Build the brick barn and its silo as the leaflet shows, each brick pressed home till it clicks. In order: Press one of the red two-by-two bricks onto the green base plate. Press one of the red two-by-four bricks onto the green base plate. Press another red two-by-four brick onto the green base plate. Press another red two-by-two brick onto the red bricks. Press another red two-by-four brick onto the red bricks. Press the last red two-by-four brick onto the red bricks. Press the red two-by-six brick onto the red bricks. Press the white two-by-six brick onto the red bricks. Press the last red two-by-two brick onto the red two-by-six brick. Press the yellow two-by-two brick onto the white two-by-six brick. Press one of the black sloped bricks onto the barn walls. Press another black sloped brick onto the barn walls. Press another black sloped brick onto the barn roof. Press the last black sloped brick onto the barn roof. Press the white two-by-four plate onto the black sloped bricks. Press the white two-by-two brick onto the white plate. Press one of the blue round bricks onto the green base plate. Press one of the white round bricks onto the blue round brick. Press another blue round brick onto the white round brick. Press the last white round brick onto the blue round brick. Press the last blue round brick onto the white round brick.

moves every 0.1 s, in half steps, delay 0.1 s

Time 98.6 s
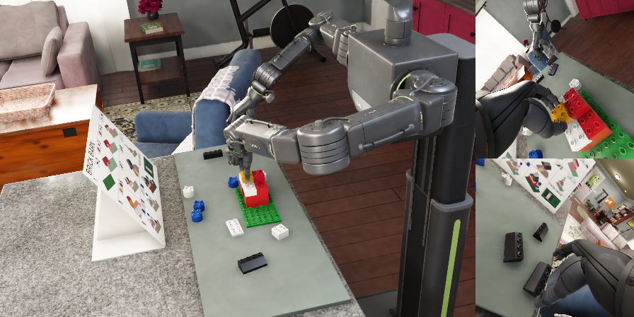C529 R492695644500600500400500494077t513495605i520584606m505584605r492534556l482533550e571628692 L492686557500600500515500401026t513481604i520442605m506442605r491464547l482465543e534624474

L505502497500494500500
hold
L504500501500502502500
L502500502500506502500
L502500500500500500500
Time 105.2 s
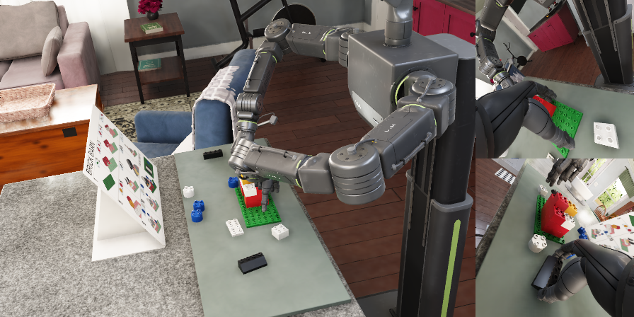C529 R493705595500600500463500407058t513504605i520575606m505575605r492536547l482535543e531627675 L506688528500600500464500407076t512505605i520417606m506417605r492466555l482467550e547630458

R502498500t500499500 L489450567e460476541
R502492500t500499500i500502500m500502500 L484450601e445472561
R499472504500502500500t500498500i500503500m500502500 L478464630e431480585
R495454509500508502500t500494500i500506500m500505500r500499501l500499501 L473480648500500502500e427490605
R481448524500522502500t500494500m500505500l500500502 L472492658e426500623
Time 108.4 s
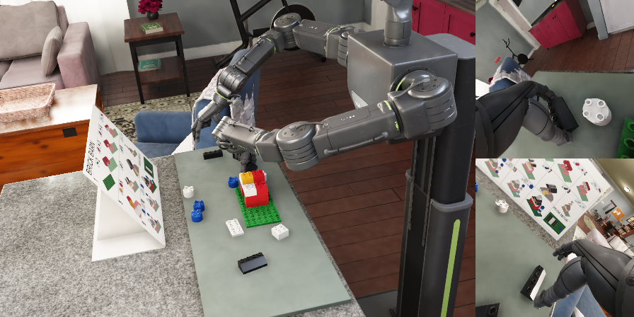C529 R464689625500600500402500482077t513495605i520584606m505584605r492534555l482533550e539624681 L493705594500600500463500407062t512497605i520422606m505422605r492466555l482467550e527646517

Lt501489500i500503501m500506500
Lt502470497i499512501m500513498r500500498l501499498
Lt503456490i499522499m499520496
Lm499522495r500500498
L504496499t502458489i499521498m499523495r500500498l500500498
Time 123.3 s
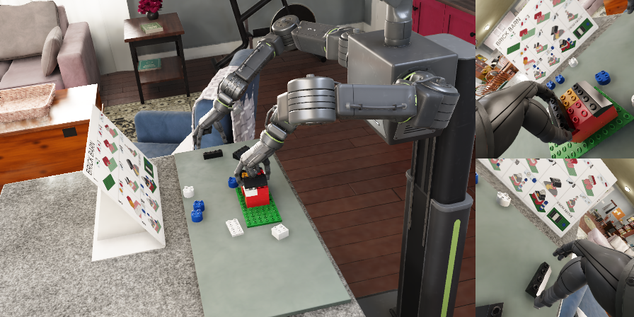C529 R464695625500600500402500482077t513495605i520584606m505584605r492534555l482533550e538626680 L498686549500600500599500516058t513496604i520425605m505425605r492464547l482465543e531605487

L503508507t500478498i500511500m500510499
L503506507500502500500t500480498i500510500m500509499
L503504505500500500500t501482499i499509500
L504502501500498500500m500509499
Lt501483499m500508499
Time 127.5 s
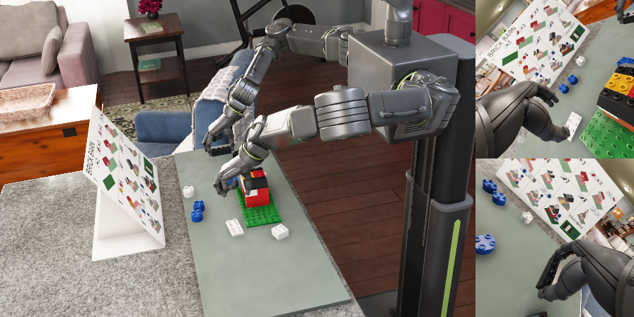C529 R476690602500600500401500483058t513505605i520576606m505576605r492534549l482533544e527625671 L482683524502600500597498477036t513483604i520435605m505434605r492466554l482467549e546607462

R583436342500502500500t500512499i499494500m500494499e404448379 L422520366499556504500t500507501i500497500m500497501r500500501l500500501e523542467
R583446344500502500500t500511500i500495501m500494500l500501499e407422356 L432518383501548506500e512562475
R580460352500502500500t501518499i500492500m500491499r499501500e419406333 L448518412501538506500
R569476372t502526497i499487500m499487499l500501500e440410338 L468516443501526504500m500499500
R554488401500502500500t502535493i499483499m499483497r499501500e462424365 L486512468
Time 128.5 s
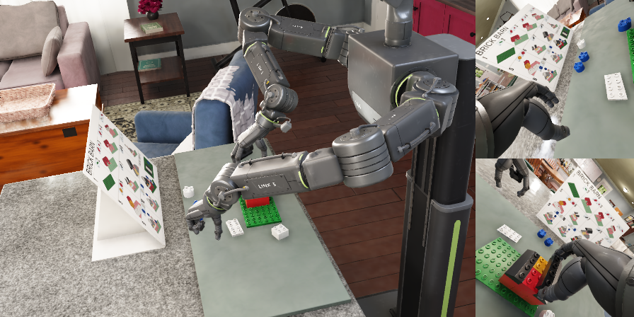C529 R496681560500600500401500486058t513505605i520575606m505575605r491536547l482535543e508604631 L467689498500600501582500443044t513489605i520433605m505432605r492466555l482467550e549620456

Rt502527496i499486499m499486498
Rt502526497i499487500r500501499
Rt502524497i499488500m499488498
Rt501523498i499489500
Rt501522498m500489499
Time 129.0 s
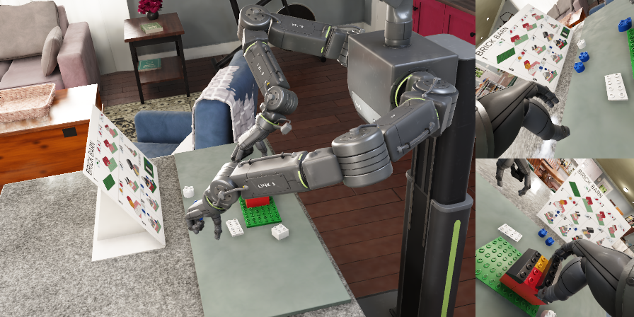C529 R496681560500600500401500486058t513505605i520576605m505575605r491536547l482535543e508603630 L466689498500600500582500443044t513489605i520433605m505432605r492466555l482467550e549620456

hold
Rt501526497i500487500m500487499
Rt501529496i500486500m500486498 L502498502
R502498502t501530495i499485499 L501498504
L501498506
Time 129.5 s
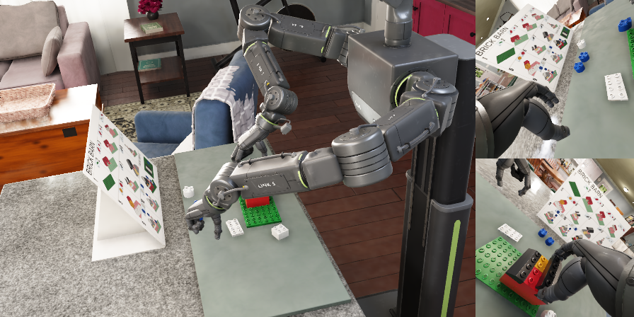C529 R496681560500600500401500486058t513505605i520575605m505575605r491536547l482535543e508603630 L466689498500600500582500443044t513489605i520433605m505432605r492466555l482467550e549620456

Rm500485498
Rt501527496i499486500m500486498
Rt501525497i499487500m500487498
Rt501523497i500488500m500488498
Rt501522498i500489500m500489499
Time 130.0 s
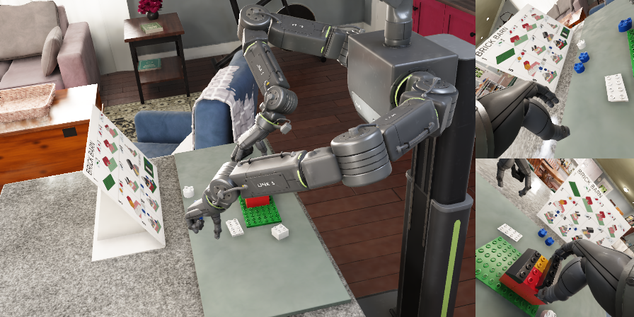C529 R496681560500600500401500486058t513505605i520575605m505575605r491536547l482535543e508603631 L466689499500600500582500443044t513489605i520433605m505432605r492466555l482467550e549620456

R502500502t501521498
R504504501504502501500i499490500
R504508499506502503500e498490471
R505508497506504503500e499484465
R505506497e500480470
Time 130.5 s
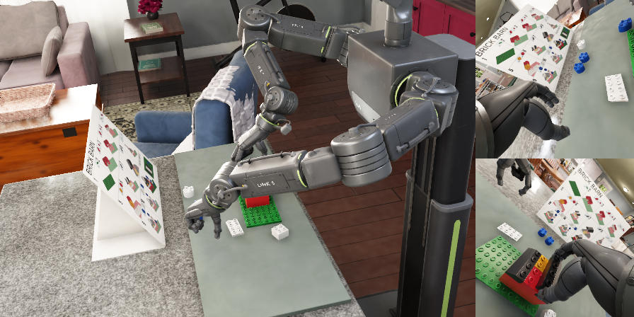C529 R496682560500600502401500486058t513504605i520575605m506575605r491536547l482535543e508602628 L466689499500600500582500443044t513489605i520433605m505432605r492466555l482467550e549620456

R502504498502500500500
R504502499502496500500
R504500503500500500500
R505500505500504500500
R501500506500502500500
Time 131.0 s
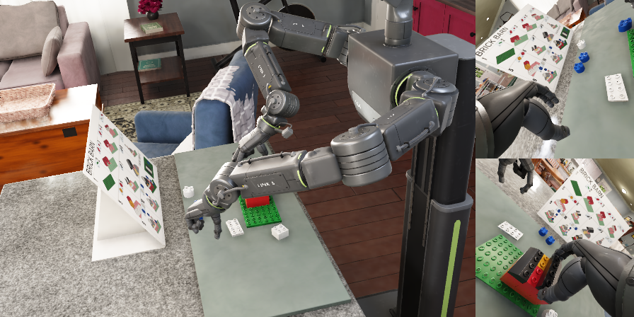C529 R497683560499600503401499486058t513504605i520575605m506575605r491536547l482535543e508600626 L466689499500600500582500443044t513489605i520433605m505432605r492466555l482467550e549619456

R499500504500496500500
R498500502500498500500
R500500498500504500500
R502502498500502500500
R504504501500498500500t502526497i499487500m499487498
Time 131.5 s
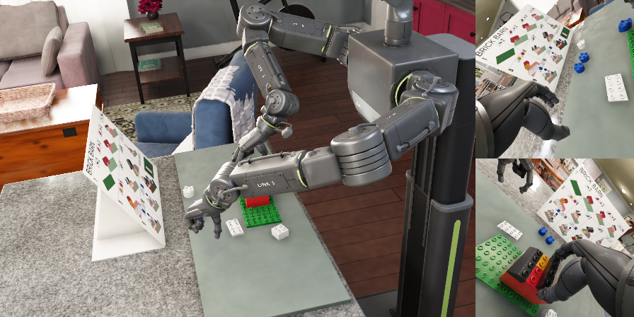C529 R496683560499600503401499487058t513504605i520575605m506575605r491536547l482535543e508601625 L466689499500600500582500443044t513489605i520433605m505432605r492466555l482467550e549619456

R504510503t503536493i499482499m499482496
R503516505500498500500t503538492i499481499m499481496
R503520505t503539491i499480498m500480496
R503524505t503538491
R501522504t503536493i498481499m499481497
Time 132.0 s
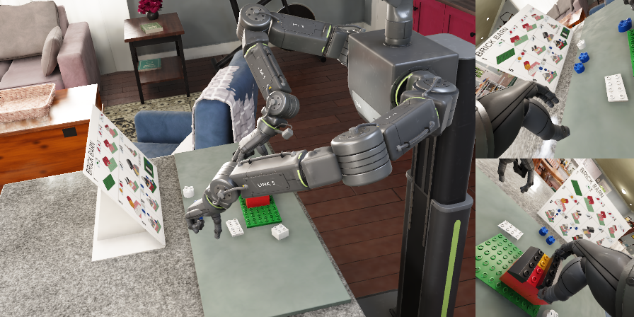C529 R497684560499600503401499486057t513505605i520575605m505575605r491536547l482535543e507601626 L466689499500600500582500443044t513489605i520433605m505432605r492466555l482467550e549619456

Rt503534493i498482499m499482497
Rt502531495i499483499m500484498
R501518504500502498500t502529495i499484499m500485498
Rt502528496i499485500
Rt502527497i499486500m500486499
Rt502526497i499487500m500487499
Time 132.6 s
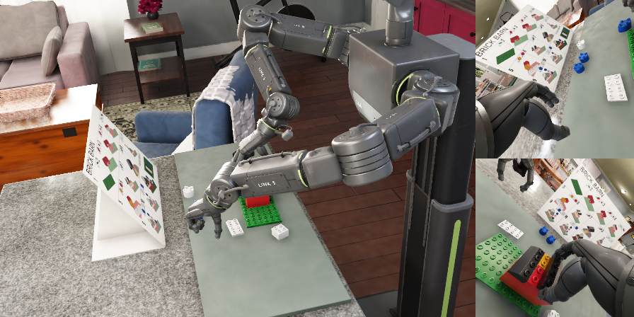C529 R496685560499600503401499487058t512504604i520575605m505575605r491536547l482535543e507602626 L467689499500600500582500443044t513489605i520433605m505432605r492466555l482467550e549620456

R503522505t502525497
R503526505t502526497
Rt502527497i499486500
Re497508492
R504510503
R504496503t501521498i499489500m500489499
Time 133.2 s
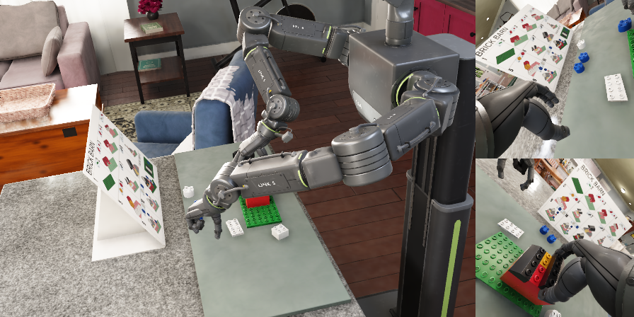C529 R496686560499600503401499487058t512504604i520575605m505575604r491536547l482535543e507603625 L466689499500600500582500443044t513489605i520433605m505432605r492466555l482467550e549620456

R504490503t500507500i500496500m500496500
R504486503t500499500i500501500m500501500
R504486503498500500500t500499500
R504482503496500499500t500499500i500502500m500502500
R503468507496498499500t500499500i500502500m500502500
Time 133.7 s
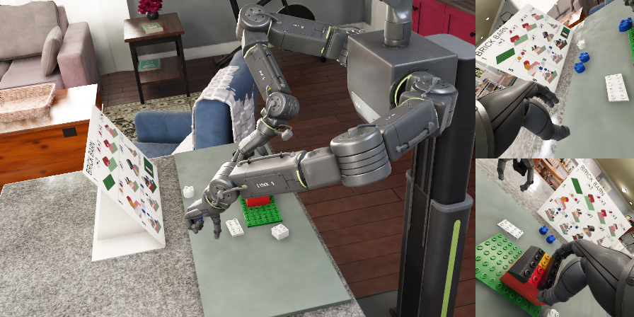C529 R497684560499600502401500487063t512502604i520577605m506577605r491536547l482535543e508601626 L466689499500600500582500443044t513489605i520433605m505432605r492466555l482467550e549620456

R500454516496496499500t500494500i500505500m500505500r500499501l500499501
R496450542496488499500t500493500i500506500m500506500l500500502e526468572
R492456574498478500500t500499500i500501500m500501500r500498505l500498504e539474609
R489482609498468498500t500497500i500503500m500503500r500499503l500499502e552516659
R485510637498458498500i500502500r501498504l501499504e573572700
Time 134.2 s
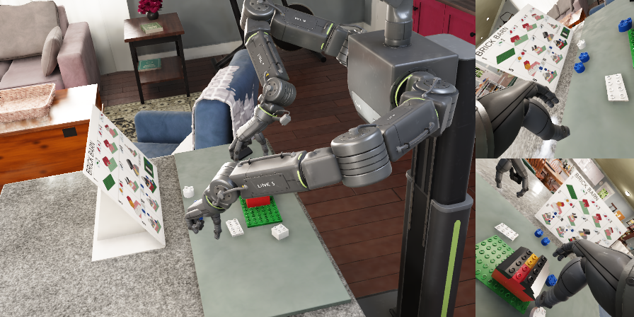C529 R495676569500600500403500478073t512497604i520582605m506582605r491534551l481534546e513597641 L466689498500600501582500443044t513489605i520433605m505432605r492466555l482467550e549620456

R484534653498454498500t500498500r500500504l501499503e600616718
R483546663500452500500r500500504l501499503e632636709
R482550669500452502500r500500502e655616675
R480550669499450504500r500500501l500500501e662594638
R481550663499452504500e650568598
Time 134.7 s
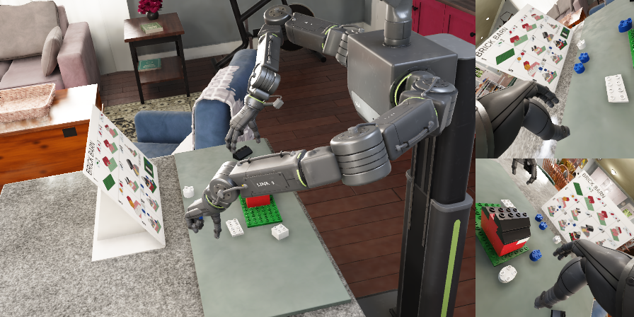C529 R492684599501600500415501448077t512495604i520584605m506584605r492534555l482532550e537618679 L466689499500600500582500443044t513489605i520433605m505432605r492466555l482467550e549619456

R483550649499456504500e624550568
R485550621499464504500e585532540
R489548589502474502500e550520519
R495534552502484502500
R498520526
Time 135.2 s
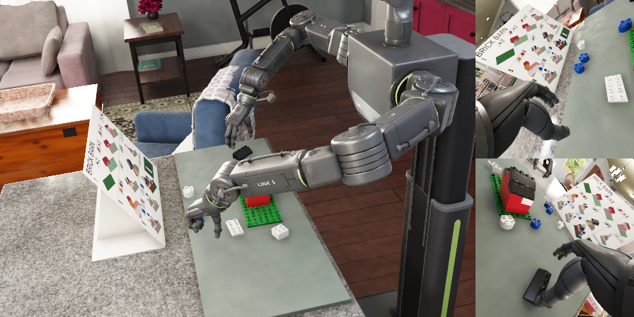C529 R489694622500600499429500430077t512495604i520584605m506584605r492534555l482533550e555626688 L466689499500600500582500443044t513489605i520433605m505432605r492466555l482467550e549620456

R501506508
hold
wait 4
R503498496
hold
hold
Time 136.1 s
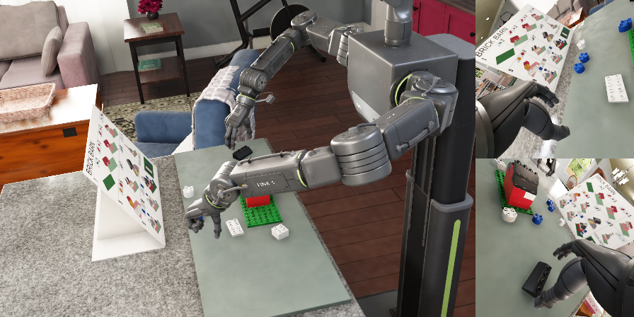C529 R489695623500600500430500429077t512495604i520584605m506584605r492534555l482533550e555626689 L466689499500600500582500443044t513489605i520433605m505432605r492466555l482467550e549620456

hold
hold
R502522498
R504544499
R504552499
R504546499
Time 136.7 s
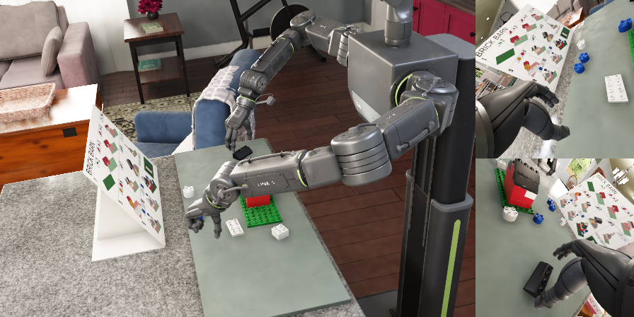C529 R489698623500600500430500429077t512495604i520584605m506584605r492534555l482533550e553626688 L466689499500600500582500443044t513489605i520433605m505432605r492466555l482467550e549620456

R502532498
R502522498t500504500i500497500m500496500
Rt500510500i500491500m500491500
Rt500505501i500496501m500498501
Rt501513501i500494501m500493501r500500499l500500499
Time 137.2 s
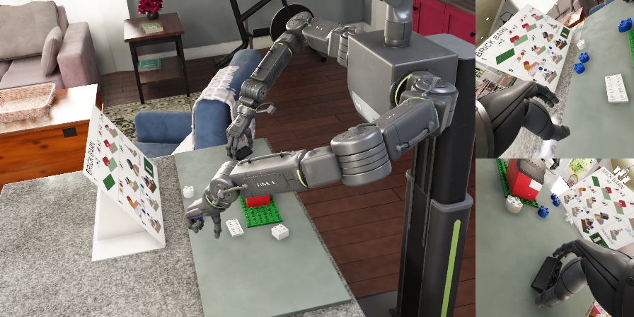C529 R489704623500600500430500429064t512501604i520578605m506578605r492534555l482533550e551627687 L466689499500600500582500443044t513489605i520433605m505432605r492466555l482467550e549620456

Rt500502500i500498500m500497500r500500501l501500500
Rt500497499i500501499m500495499
Rt500512499i499496500m499494499r500500499
Rt502532496i499487501m499487499r500500497l500500498
R502496498t503545490i499480500m499481497
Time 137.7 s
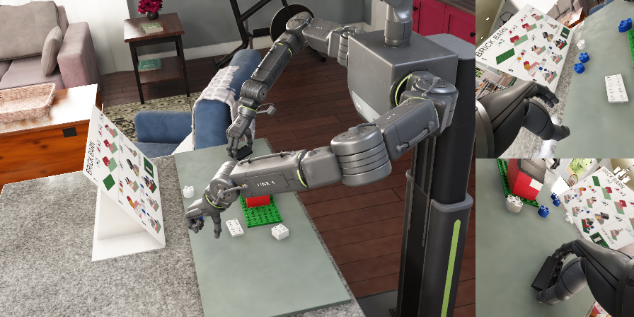C529 R489704622500600500430500429059t513504604i520576606m505576605r492534555l483533550e551627687 L466689499500600500582500443044t513489605i520433605m505432605r492466555l482467550e549620456

R503476492500502500500t503540491r500500497
R505454480500504500500t503540490i499478498m500477496l501500498
R509436453500512500500t502539490m500478496r500500498
R513428425500520500500t502537491i499480498m500479496r500500498l501501498
R517424393500528500500t502535492i499482499m500481497r500500498l500500498
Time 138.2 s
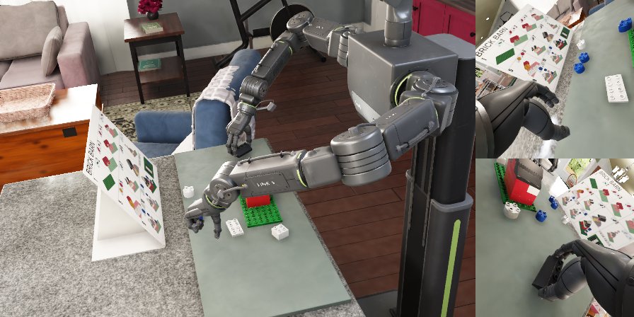C529 R489698619500600500428500431057t512506605i520576606m505576605r492534551l483533547e550626687 L466689499500600500582500443044t513489605i520433605m505432605r492466555l482467550e549620456

R518424369500534500500t502533493i499484499m500482497r500500498l500500498
R520424355500538500500t502530495i499486500m500484498r500501498l500500498
R522424348500540500500t502526496i499488500m499486498
R524424346500542502500t501519498i499491500m499489499l500501499
R524426346498542502500i499492500m499490499r499501499
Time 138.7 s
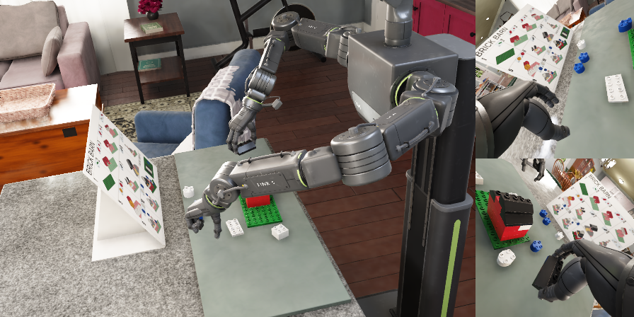C529 R492685596501600501415501447058t512505605i520576606m506576605r492534548l482533544e535622678 L466689499500600500582500443044t513489605i520433605m505432605r492466555l482467550e549620456

R526442346498542502500t501519499m500490499e372452332
R526460348498542502500i499491500l500501499e389432313
R524480356500540502500t501522498i499490500m500489499r500501499e413418300
R522496370500536502500t502527496i499488500m500486498e443414304
R518504398500528502500t503533493i499485499m500483497e471424336
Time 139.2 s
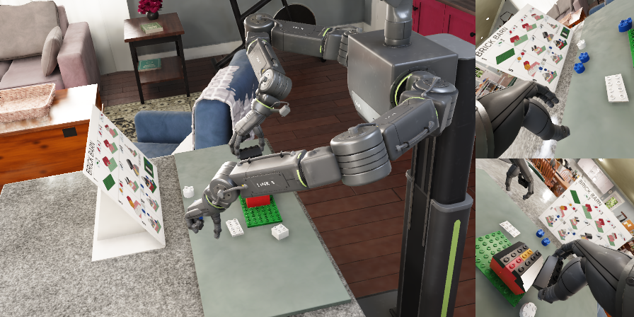C529 R496675564500600500403500475058t512505605i520576605m505576605r491536547l482535543e509609639 L466689499500600500582500443044t513489605i520433605m505432605r492466555l482467550e549620456

R512512427500520502500t503534493i499484499e487444375
R508520461t502532494e497464421
R504528484t501528496i499486500m499485498e501474448
R502530500t501524497i499489500m500487498e505478466
R501526506t501521498i499490500m500488499e505482478
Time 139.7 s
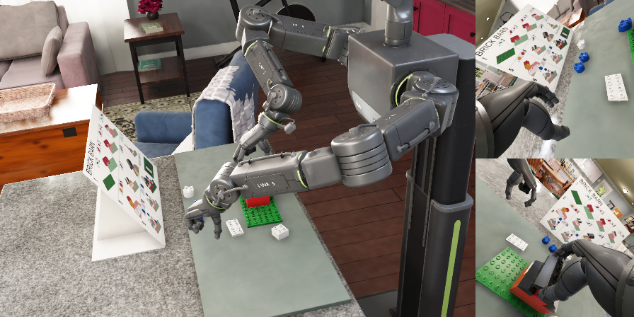C529 R498677552500600500401500486058t513505605i520576605m506576605r491536547l482535543e507601623 L466689498500600500582500443044t513489605i520433605m505432605r492466555l482467550e549619456

R501516508t501519498i499491500m500490499e504488488
R501510508t500518498i499492500e505484491
Re503490494
Rt501520499
Rt501519499
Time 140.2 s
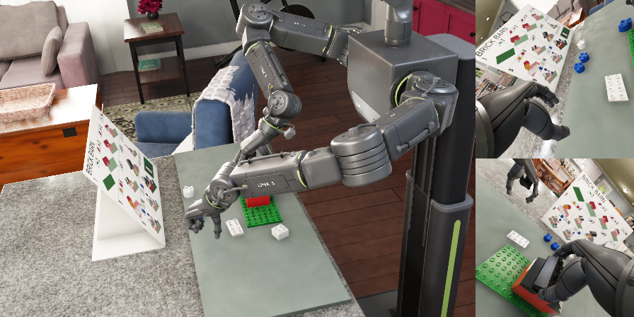C529 R498681553500600500401500486058t512505604i519576605m505576605r491536547l482535543e508598619 L466689499500600500582500443044t513489605i520433605m505432605r492466555l482467550e549619456

hold
Rt501522498i500490501m500489499
Rt501526497i500489500m500487498
Rt501527496i499487500m500486498
Rt501529496m500485498
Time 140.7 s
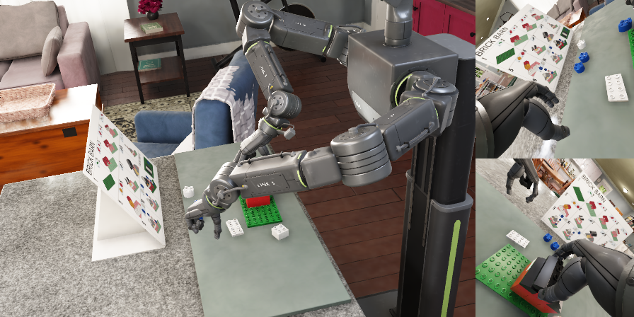C529 R498681553500600500401500486058t512505605i520576605m506576605r491536547l482535543e508597619 L466689499500600500582500443044t513489605i520433605m505432605r492466555l482467550e549619456

hold
R501498504t502528496
hold
hold
Rt502527496i499488500m499486498
R504500503500502500500
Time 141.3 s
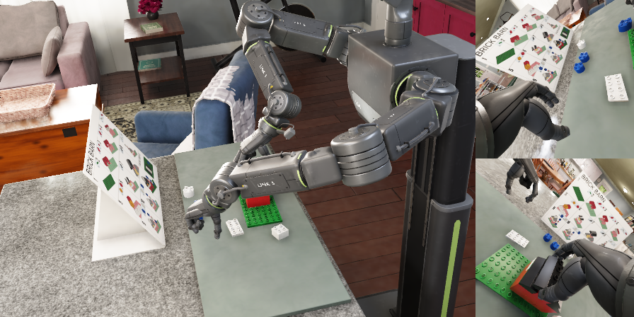C529 R498681553500600500401500486058t512505605i520576605m506576605r491536547l482535543e508597620 L466689499500600500582500443044t513489605i520433605m505432605r492466555l482467550e549619456

Rt502526497m500487498
hold
R502500502t501524497i499489500
R501504504
R503506507
R503506507
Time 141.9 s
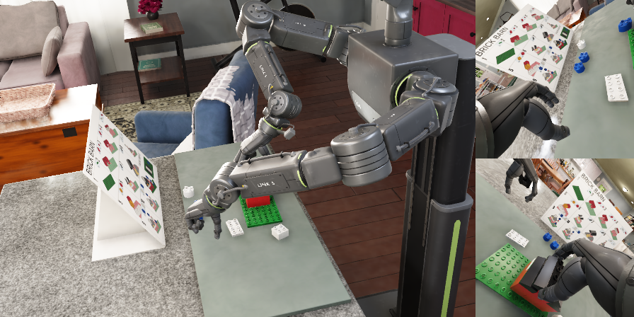C529 R498682553500600500401500487058t512505605i520576605m506576605r491536547l482535543e508598620 L466689499500600500582500443044t513489605i520433605m505432605r492466555l482467550e549619456

R503504505
R503502505500496500500
R504502503500498500500
R500502502500502500500
hold
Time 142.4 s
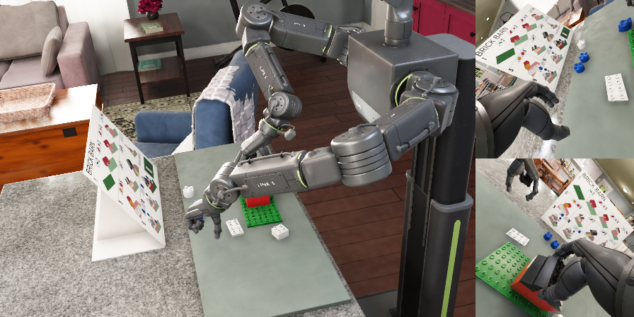C529 R498683554500600500401500485058t512505605i520576605m506576605r491536547l482535543e508598620 L466689499500600500582500443044t513489605i520433605m505432605r492466555l482467550e549619456

R502500502500500500500
R504502503i500490500m499488499
R502504502
R502508502500500500500t503535493i499484499m499482497
R502514502t503539491i499481499m500480497
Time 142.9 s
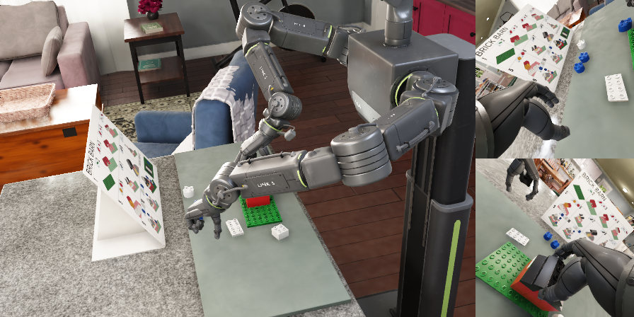C529 R498683554500600500401500486058t512505605i520576605m505576605r491536547l482535543e508599620 L466689499500600500582500443044t513489605i520433605m505432605r492466555l482467550e549619456

R502520502t503541490i499480499m500478496
R500526500t503540490m500479496
R500528500500500498500t503538491i499481499
Rt503536492i499482499m499480497
Rt503534493i499483499m499482497
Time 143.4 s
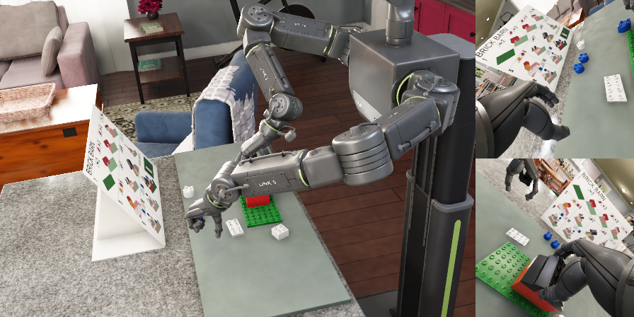C529 R498683554499600500401499486057t512505604i520575605m505575605r491536547l482535543e507600620 L467688499500600500582500443044t513489605i520433605m505432605r492466555l482467550e549620456

Rt503529496i499486500m500485499
Rt502525497i500489500m500487499
Rt502522498i500491500m500489499
hold
R502524502
R502522502t502524498i499489500m500487499
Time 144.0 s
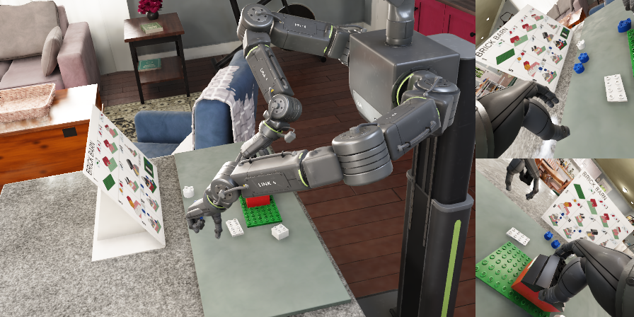C529 R498684554499600500401499486058t511504604i520575605m505575604r491536547l482535543e507600619 L467689499500600500582500443044t513489605i520433605m505432605r492466555l482467550e548620456

R504518503t502526497
Ri500489500
hold
Rt503527497m500487499
Ri499488500
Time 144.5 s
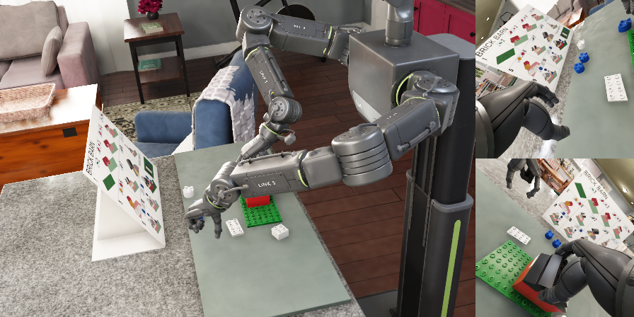C529 R498686554499600500401499486058t511504604i520575605m505575604r491536547l482535543e507601619 L466689499500600500582500443044t513489605i520433605m505432605r492466555l482467550e549620456

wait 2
R504504503t502525497i500489500
R504498503t502519499i500492501m500490500
R504496503t500506500i500497500m500496500
Rt500499500i499500500m500500499
Rt500499500i500501500m500501500
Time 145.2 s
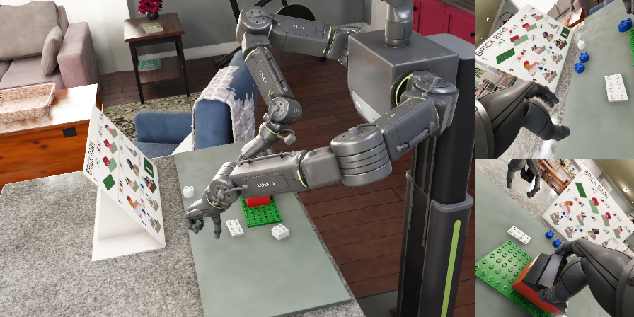C529 R498686554500600500401500486059t512504604i520575605m505576604r491536547l482535543e507601619 L466689499500600500582500443044t513489605i520433605m505432605r492466555l482467550e549620456

Rt500499500i500502500m500502500
Rt500498500i500502500m500502500
R502500502t500494500i500505500m500505500r500499501l500500501
Rt501496500m500504501r500498503l501498502
Ri500501500m500502501r500499505l500499504
Rm500499500l500499503
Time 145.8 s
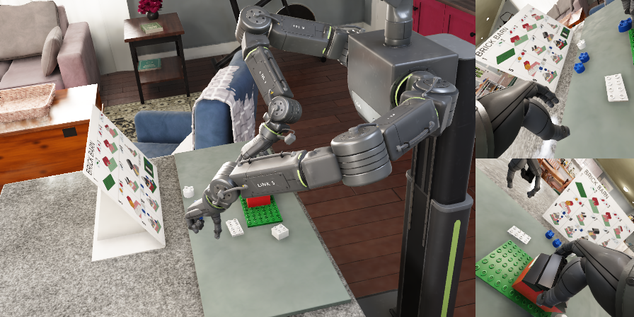C529 R498686554500600500401500486071t512498604i520581605m505581604r492535548l482534544e507601619 L466689499500600500582500443044t513489605i520433605m505432605r492466555l482467550e549619456

R502498500t501501500m500498500r500500502
R502492498r500500502l500500503e503492494
R501486496t500505500i500497500m500497500r500499504l501500504
R501486496t500507500i500494500m500495500
Rt500507500m500495500r500500502
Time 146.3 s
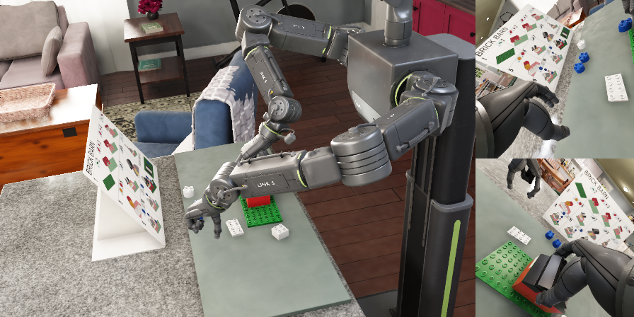C529 R498684553500600500401500486065t513501604i520578605m505579605r492534554l482533550e508600619 L466689499500600500582500443044t513489605i520433605m505432605r492466555l482467550e549619456

Rt500502500i500494500m500495500
R502498500t500510500i500496500
Rt501527498i499488500m500489499r500500498l500500498
Rt503543491i499481499m500482497
Rt504544489i499478498m500480496r500500497
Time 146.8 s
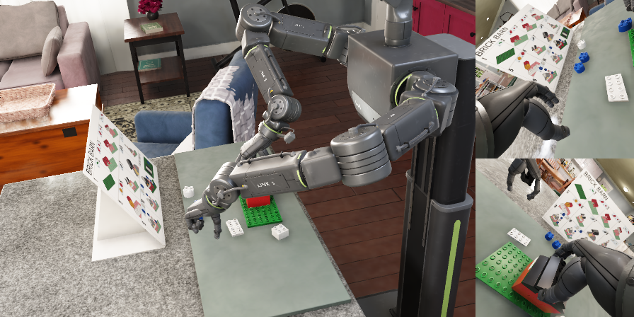C529 R498684553500600500401500486058t512504604i520575605m505575605r492534554l482533549e508599618 L466689499500600500582500443044t513489605i520433605m505432605r492466555l482467550e549619456

Rt503542489m500479496l501500498
Rt503540490m499480496r500500498
R502502502t503537492i498479499m499481497r500500498l501500498
R502506502t502532494i498483499m499484498r500500498l500500498
R502512502t502525497i499487500m500488499r500500498l500500498
R502518502t502520498i499489500m500490499r500500498l500500498
R502522502t501517499i499491500m500492500r500500498
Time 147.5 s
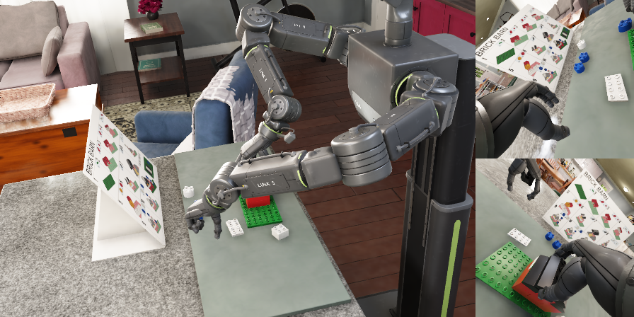C529 R498684553500600500401500486058t512505605i520576605m505576605r492534550l482533545e507600618 L466689499500600500582500443044t513489605i520433605m505432605r492466555l482467550e549619456

Rt501517499r500501498l500501498
Rt502525497i499486500m499488499l500501499
Rt503536493i499480499m499482497
Rt504538492m500481497r499501499l500501499
hold
R503512505t504537492m500482497r500501499
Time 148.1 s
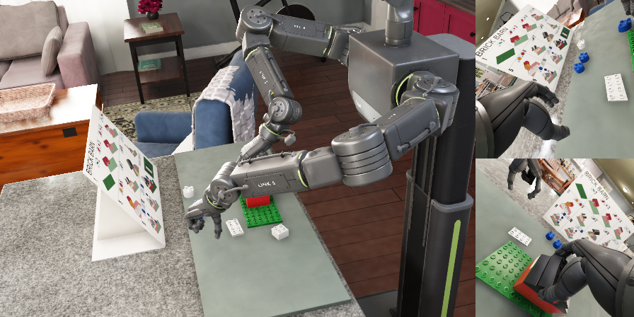C529 R498685553500600500401500486057t513505604i520575605m505575605r492535547l482535543e507601618 L466689499500600500582500443044t513489605i520433605m505432605r492466555l482467550e549620456

Rt503534493i499482499m499483498r500501500
R501504504t503532494i499483499m499484498
R501498504t502524497i499487500m500488499
R501496504t501508500i500496500m500496500
Rt500499500i500501500m500501500
R504498503i500501500m500501500
Rt500499500i500502500m500502500
